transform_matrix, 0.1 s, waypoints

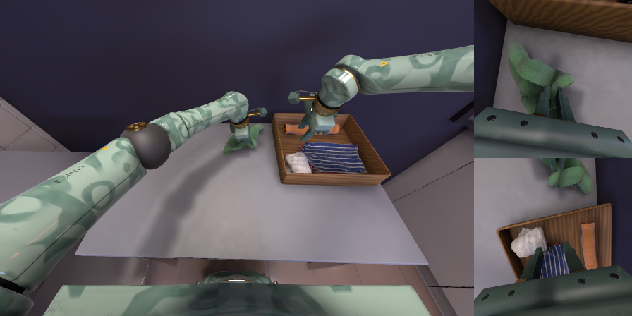R 553 -226 968, 25 5 -97, 97 0 25, 39. L 639 -44 849, 22 -25 -94, -97 1 -23, 13. Base. Head 0 52. Camera 153 0 1336, 62 0 -79, 0 -100 0
right matrix: -0.012 0.968 0.252 0.553 0.999 -0.001 0.052 -0.226 0.051 0.253 -0.966 0.968; gripper: 0.039
left matrix: -0.068 -0.972 0.224 0.639 -0.968 0.011 -0.250 -0.044 0.241 -0.234 -0.942 0.849; gripper: 0.013
base: 0.000 0.000 0.000
head: 0.000 0.908

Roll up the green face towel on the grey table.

right matrix: -0.012 0.968 0.252 0.553 0.999 -0.001 0.052 -0.225 0.051 0.253 -0.966 0.968
left matrix: -0.063 -0.973 0.221 0.639 -0.969 0.007 -0.245 -0.041 0.237 -0.230 -0.944 0.853; gripper: 0.025
head: 0.002 0.907
